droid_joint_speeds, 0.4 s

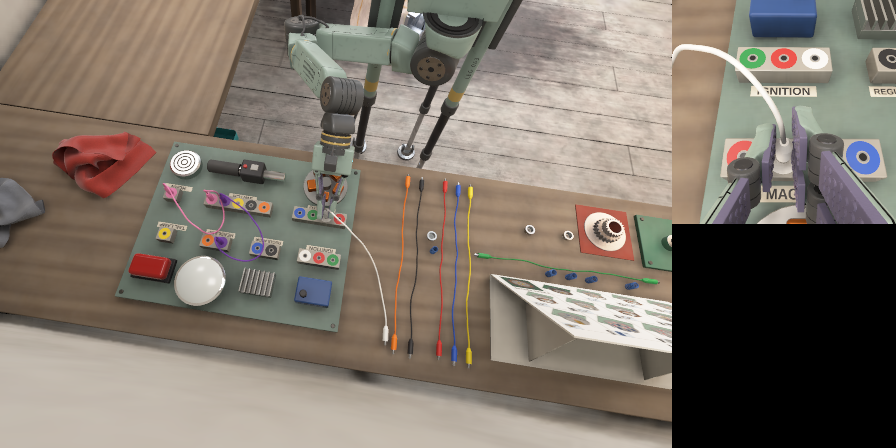R joints 107 78 -70 137 -106 73 30, 636 -222 71, 71 -2 -70, -3 -100 0, 11. Torso joints 566. Base. Camera 932 -192 772, -35 -1 -94, -12 99 4

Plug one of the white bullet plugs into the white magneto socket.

[0.01, -0.01, -0.02, 0.01, -0.02, -0.01, 0.00, 0.96, 0.000, 0.000, 0.000, 0.000]
